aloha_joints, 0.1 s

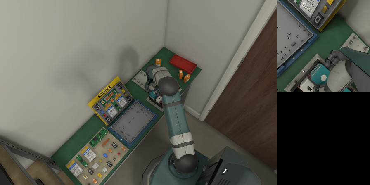R joints 42 54 83 46 -36, 443 -349 879, -63 8 -77, 77 -6 -63, 36, tips 12 17 124, 23 66 96, 5 70 101. Torso joints 689. Base. Camera 95 240 2134, 31 -38 -87, -82 -57 -5
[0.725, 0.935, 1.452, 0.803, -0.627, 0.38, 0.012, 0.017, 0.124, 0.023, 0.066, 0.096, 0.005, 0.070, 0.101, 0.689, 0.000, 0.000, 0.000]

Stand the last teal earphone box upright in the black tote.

[0.723, 0.973, 1.421, 0.812, -0.624, 0.22, 0.012, 0.024, 0.123, 0.023, 0.066, 0.096, 0.005, 0.068, 0.101, 0.689, 0.000, 0.000, 0.000]
